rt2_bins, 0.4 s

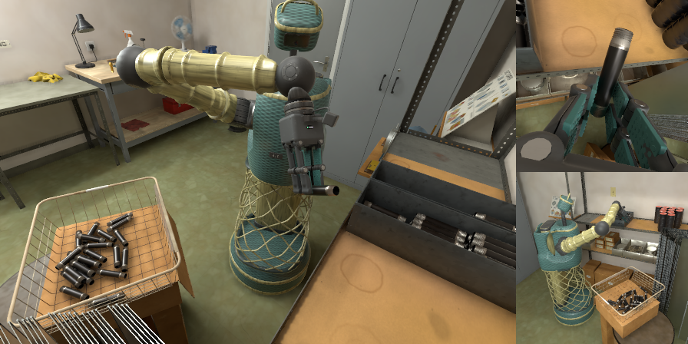R 701 152 1255, 51 31 -80, 67 -73 14, 21. Base. Camera 1150 143 1587, -79 -18 -58, -26 96 6

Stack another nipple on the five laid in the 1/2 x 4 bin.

0 126 199 141 108 139 175 255 128 128 128
